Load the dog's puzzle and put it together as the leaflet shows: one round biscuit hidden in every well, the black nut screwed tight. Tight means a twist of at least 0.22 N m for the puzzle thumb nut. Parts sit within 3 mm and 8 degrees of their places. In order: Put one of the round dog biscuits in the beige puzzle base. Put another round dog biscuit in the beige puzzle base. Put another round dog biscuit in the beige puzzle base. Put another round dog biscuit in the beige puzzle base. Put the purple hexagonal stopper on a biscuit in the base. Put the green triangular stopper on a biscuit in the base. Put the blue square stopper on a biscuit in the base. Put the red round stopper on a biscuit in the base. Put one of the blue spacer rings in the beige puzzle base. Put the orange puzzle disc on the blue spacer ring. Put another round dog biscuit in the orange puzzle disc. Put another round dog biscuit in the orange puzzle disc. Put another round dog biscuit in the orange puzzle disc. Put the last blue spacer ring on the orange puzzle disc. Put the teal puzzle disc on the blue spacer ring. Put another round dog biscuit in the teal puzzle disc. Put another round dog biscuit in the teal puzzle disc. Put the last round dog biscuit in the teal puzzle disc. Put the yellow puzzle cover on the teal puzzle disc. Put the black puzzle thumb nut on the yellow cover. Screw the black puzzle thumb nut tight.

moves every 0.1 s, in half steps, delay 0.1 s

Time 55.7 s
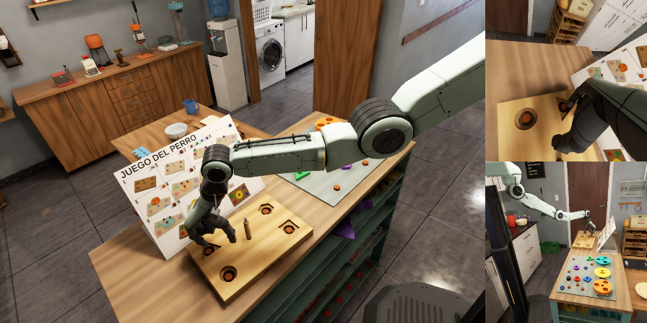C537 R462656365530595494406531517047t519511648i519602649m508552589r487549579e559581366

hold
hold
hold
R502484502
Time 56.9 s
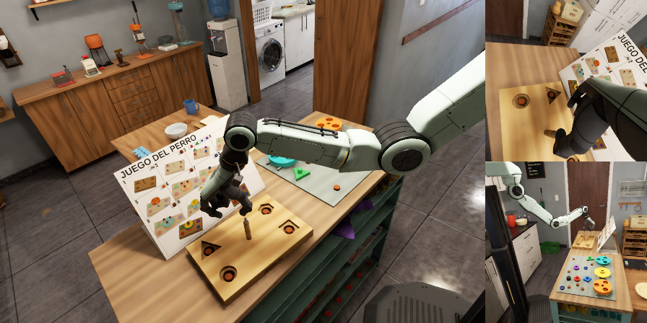C537 R476642375525597494405525520031t521521634i521591634m508552589r487549579e573596369

R592506571501504506500t501504497i501495498
R596514572503504506500t500502499
R598520572503506506500t500504500i501496500
R598524574501506506500t500500499i501495499
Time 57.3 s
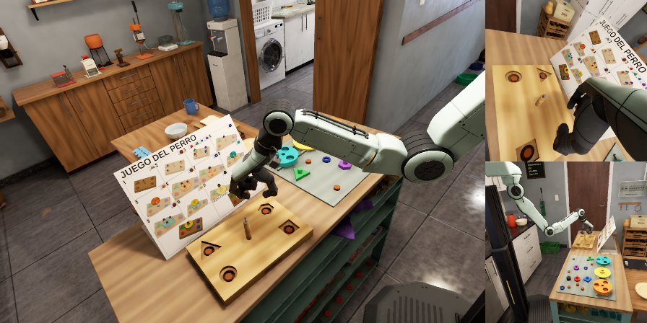C537 R495643390519598495405519524023t522527629i523584630m508552589r487549579e591609374

R596524574501504506500t500499500i500499500
R596524574503504506500t500502500i499500500
R598524574503506506500t500502500i500498500
R598524574503506506500t500501500i500500501
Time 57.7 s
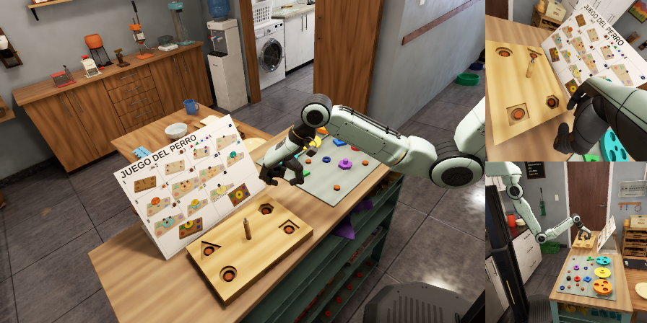C537 R517648406513599496405513528019t522529629i523582630m508552589r487549579e612617375

R598524572503506506500t500502500
R596524572503506506500i500501500
R596524572505506507500
R596524572505504507500
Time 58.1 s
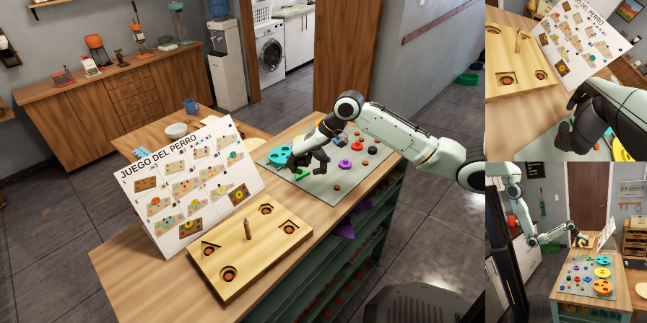C537 R538653422506600497406507532017t522531629i523581631m508552589r487549579e629621373

R596524572505504505500
R596524572503506506500
R594524573503506506500
R594522571505506505500
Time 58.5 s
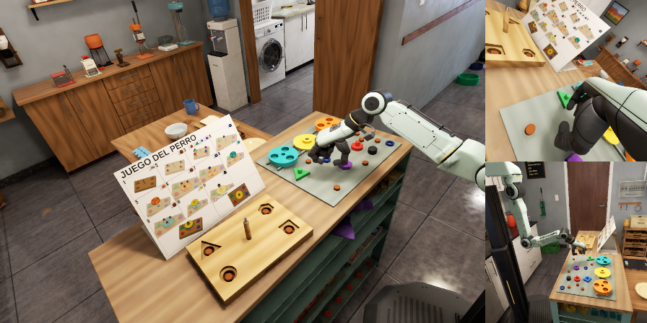C537 R556657436501600499406501535016t522531629i523581630m508552589r487549579e639622367

R585522564505506505500
R569522552504504503500
R549520538502502502500
R529518522502502500500
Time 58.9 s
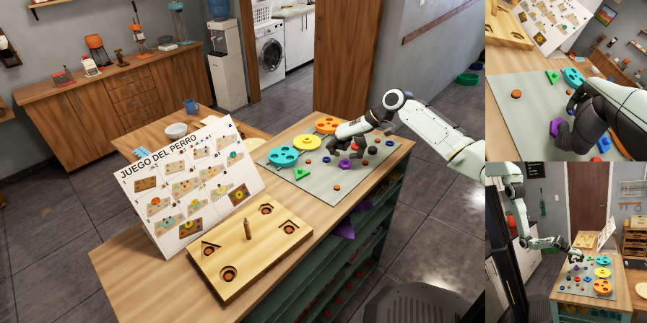C537 R576663451495600501408495539016t522531629i523581630m508552589r487549579e641622365

R514512512502502500500
R504506503
hold
hold
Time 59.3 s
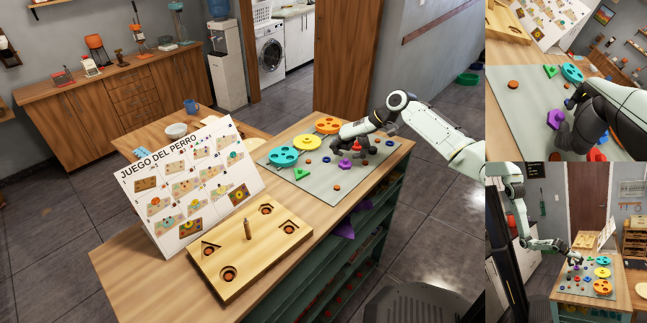C537 R579665453495600502408494540016t522531629i523581630m508552589r487549579e641622365

hold
R492506499t500502500i500497500
R483514496t500501500i500499500
R488520498t500503499i500497499m500500499r500500499
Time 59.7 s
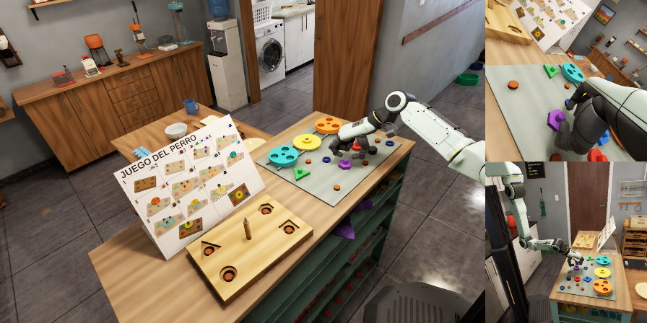C537 R578665453495600502408495540016t522532629i523581630m508552589r487549579e641622365

R496524499t500502500i500498500m499500500r500500501
R500520500t500504500i501496500r500500501
R500512500i501496501m500500501
Rt500503500i501495500
